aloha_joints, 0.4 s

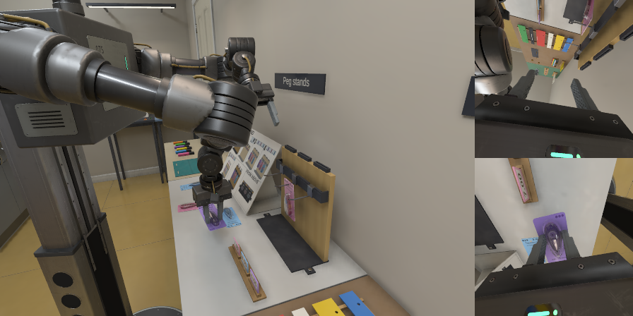R joints 74 5 -115 104 -61 -20 73, 359 -24 91, -4 11 -99, -92 -39 0, 32. L joints 81 25 -73 110 -61 -10 96, 521 -24 392, 20 -68 -71, 96 28 0, 72. Torso joints 942. Base. Camera 448 -710 543, 0 94 -34, 100 -2 -5
[1.420, 0.430, -1.269, 1.926, -1.059, -0.173, 1.673, 0.65, 1.292, 0.089, -2.000, 1.816, -1.073, -0.349, 1.266, 0.29, 0.942, 0.000, 0.000, 0.000]

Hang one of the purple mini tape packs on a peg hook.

[1.419, 0.402, -1.279, 1.923, -1.057, -0.191, 1.688, 0.65, 1.420, 0.473, -1.870, 1.964, -0.942, -0.089, 1.054, 0.25, 0.941, 0.000, 0.000, 0.000]
